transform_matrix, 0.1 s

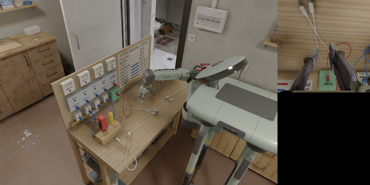R 648 -27 947, 22 0 -98, -1 100 0, 27. Base. Camera -60 902 1919, 49 -62 -62, -78 -63 1
matrix: -0.976 -0.009 0.219 0.648 -0.009 1.000 0.000 -0.027 -0.219 -0.002 -0.976 0.947; gripper: 0.027
base: 0.000 0.000 0.000

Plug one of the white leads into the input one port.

matrix: -0.976 -0.009 0.218 0.647 -0.009 1.000 0.000 -0.026 -0.218 -0.002 -0.976 0.946
base: -0.011 -0.008 0.000
